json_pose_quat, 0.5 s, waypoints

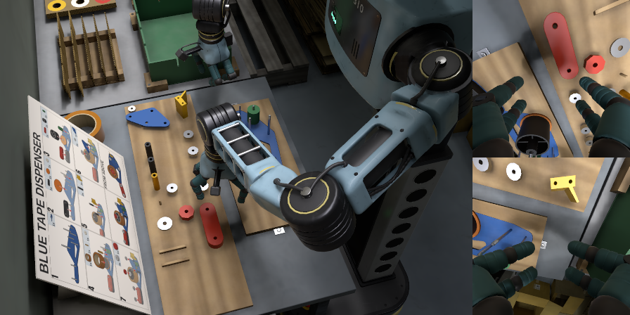R 334 -242 108, 0 0 -100, 26 -97 0, 36, tips 19 -26 110, 19 26 110, -19 25 110, -19 -25 110. L 392 75 82, 0 0 -100, 93 -36 0, 73, tips 19 45 130, 19 -44 131, -19 -44 131, -19 44 131. Base. Camera 524 728 1063, -15 -59 -79, -97 26 -1
{"right": {"position": [0.334, -0.242, 0.108], "rotation": [0.000, -0.992, -0.130, 0.000], "gripper": 0.036, "thumb": [0.019, -0.026, 0.110], "index": [0.019, 0.026, 0.110], "middle": [-0.019, 0.025, 0.110], "ring": [-0.019, -0.025, 0.110]}, "left": {"position": [0.392, 0.075, 0.082], "rotation": [0.001, 0.825, 0.565, -0.002], "gripper": 0.073, "thumb": [0.019, 0.045, 0.130], "index": [0.019, -0.044, 0.131], "middle": [-0.019, -0.044, 0.131], "ring": [-0.019, 0.044, 0.131]}, "base": [0.000, 0.000, 0.000]}

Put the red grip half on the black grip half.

{"right": {"gripper": 0.035, "thumb": [0.019, -0.026, 0.111], "index": [0.019, 0.026, 0.111], "middle": [-0.019, 0.025, 0.109], "ring": [-0.019, -0.026, 0.110]}, "left": {"position": [0.428, 0.125, 0.047], "rotation": [-0.001, 0.707, 0.707, -0.001], "gripper": 0.072, "thumb": [0.019, 0.044, 0.130], "ring": [-0.019, 0.045, 0.131]}}
